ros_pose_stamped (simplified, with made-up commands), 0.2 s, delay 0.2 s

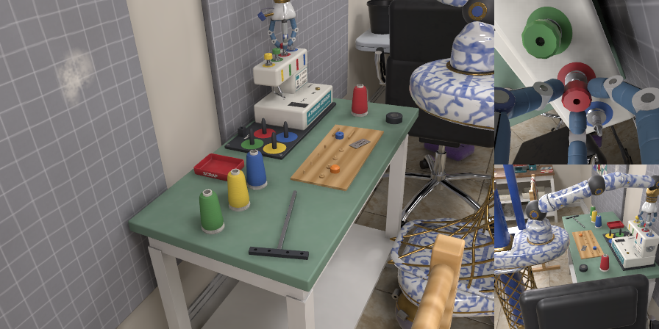R 699 -17 999, 1 0 -100, 56 -83 0, 27, tips 0 -22 145, 19 10 146, -18 12 146. Base. Camera -97 1457 1470, 49 -71 -50, -85 -52 -10
pose: {position: {x: 0.6987, y: -0.0168, z: 0.9994}, orientation: {x: -0.957, y: -0.291, z: -0.004, w: 0.001}}
gripper: {position: 0.0271}
thumb: {thumb_x: 0.0000, thumb_y: -0.0221, thumb_z: 0.1452}
index: {index_x: 0.0190, index_y: 0.0096, index_z: 0.1460}
middle: {middle_x: -0.0177, middle_y: 0.0118, middle_z: 0.1455}
base: {forward: 0.0000, left: 0.0000, turn_left: 0.000}

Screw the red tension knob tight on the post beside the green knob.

pose: {position: {x: 0.6983, y: -0.0157, z: 0.9998}, orientation: {x: -0.716, y: -0.699, z: -0.002, w: 0.000}}
thumb: {thumb_x: 0.0000, thumb_y: -0.0211, thumb_z: 0.1452}
index: {index_x: 0.0191, index_y: 0.0093, index_z: 0.1456}
middle: {middle_x: -0.0183, middle_y: 0.0121, middle_z: 0.1463}
base: {forward: 0.0001, left: 0.0001, turn_left: 0.000}
